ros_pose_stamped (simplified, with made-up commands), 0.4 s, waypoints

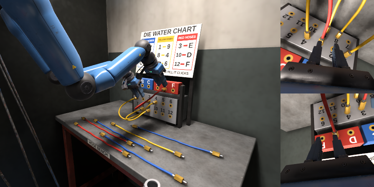R 665 -162 257, 63 4 -77, -6 100 0, 30. L 641 -5 167, 56 -6 -82, -27 93 -25, 30. Base. Camera 82 -714 384, 60 76 -22, 79 -62 1
right_pose: {position: {x: 0.6647, y: -0.1620, z: 0.2569}, orientation: {x: -0.028, y: 0.941, z: 0.010, w: 0.338}}
right_gripper: {position: 0.0300}
left_pose: {position: {x: 0.6412, y: -0.0050, z: 0.1672}, orientation: {x: -0.170, y: 0.940, z: -0.084, w: 0.284}}
left_gripper: {position: 0.0300}
base: {forward: 0.0000, left: 0.0000, turn_left: 0.000}

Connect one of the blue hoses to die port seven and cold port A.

right_pose: {position: {x: 0.6114, y: -0.2546, z: 0.2186}, orientation: {x: 0.163, y: 0.923, z: -0.067, w: 0.342}}
left_pose: {position: {x: 0.5713, y: 0.0165, z: 0.1516}, orientation: {x: -0.358, y: 0.894, z: 0.008, w: 0.270}}
base: {forward: 0.0000, left: 0.0001, turn_left: 0.000}
